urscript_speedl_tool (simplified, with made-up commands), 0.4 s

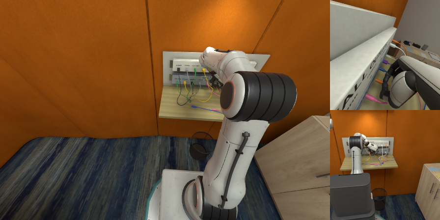R 369 481 656, 3 96 28, 100 0 -9, 0, tips 24 57 155, 27 78 157, 9 64 90, -15 61 80, -31 60 73. Base. Camera 1418, 0 74 67, 100 0 0

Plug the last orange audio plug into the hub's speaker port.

speedl(in_tool([0.021, 0.000, 0.004, 0.01, 0.00, -0.01]), a=5)
rq_move(255)
set_thumb([0.000, 0.000, 0.000])
set_index([0.000, 0.000, 0.000])
set_middle([0.000, -0.001, -0.003])
set_ring([-0.001, -0.001, -0.003])
set_little([0.000, 0.000, 0.000])
set_base([-0.001, 0.000, -0.001])
